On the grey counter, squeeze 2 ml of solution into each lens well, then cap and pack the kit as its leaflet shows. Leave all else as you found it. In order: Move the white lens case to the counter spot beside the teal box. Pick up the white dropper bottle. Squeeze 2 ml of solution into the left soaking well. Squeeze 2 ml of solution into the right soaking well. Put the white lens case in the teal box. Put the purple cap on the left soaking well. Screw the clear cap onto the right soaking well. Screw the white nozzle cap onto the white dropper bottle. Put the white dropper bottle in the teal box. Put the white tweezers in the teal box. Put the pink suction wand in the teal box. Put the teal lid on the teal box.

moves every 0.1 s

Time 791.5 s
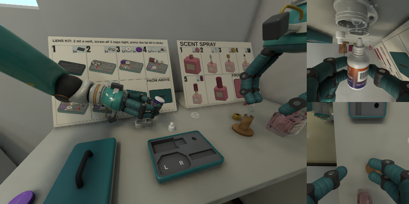C526 R559521295500600500472500596032t500475645i512524647m488524647e627444271 L502538321596527511489500599026t500522645i512479646m488479646e416465277 E486526

hold
hold
hold
hold
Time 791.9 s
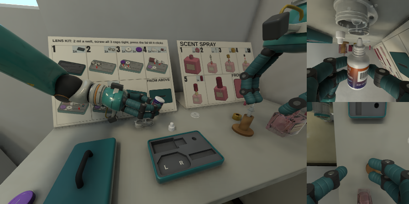C526 R559521295500600500472500596032t500475645i512524647m488524647e627444271 L502538321596527511489500599026t500522645i512479646m488479646e416465277 E486526

hold
hold
hold
hold
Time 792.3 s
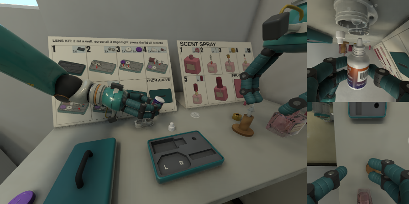C526 R559521295500600500472500596032t500475645i512524647m488524647e627444271 L502538321596527511489500599026t500522645i512479646m488479646e416465277 E486526

hold
hold
hold
hold
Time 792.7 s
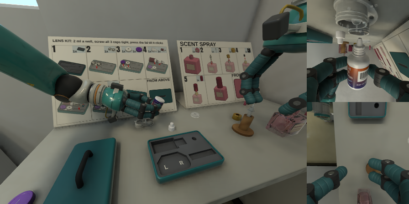C526 R559521295500600500472500596032t500475645i512524647m488524647e627444271 L502538321596527511489500599026t500522645i512479646m488479646e416465277 E486526

hold
hold
hold
hold
